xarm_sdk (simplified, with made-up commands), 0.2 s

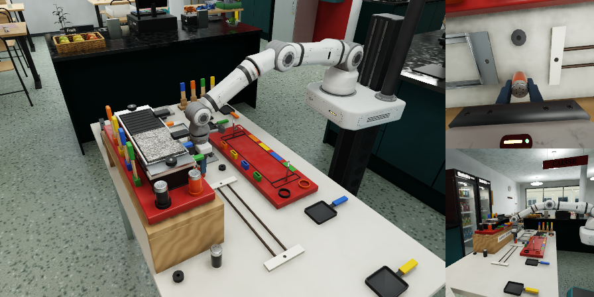R 789 147 42, 0 1 -100, -13 99 1, 32. Base. Camera 1043 993 719, -31 -77 -56, -93 38 0
arm.set_servo_cartesian([788.8, 146.6, 42.3, 179.7, 0.1, -172.4])
arm.set_gripper_position(250)
base.move(0.0, 0.0, 0.0)

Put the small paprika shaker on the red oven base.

arm.set_servo_cartesian([788.9, 146.6, 42.6, 179.7, 0.1, -172.4])
arm.set_gripper_position(1)
